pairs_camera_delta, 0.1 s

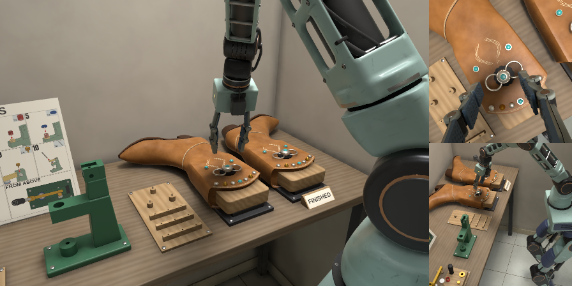R 36 3 895, -7 76 64, 98 -6 18, 60. Base. Camera 1345, 0 -91 -42

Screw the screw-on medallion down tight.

position x=+4 y=-12 z=-16 rotation rx=+8.0 ry=-3.9 rz=+0.2
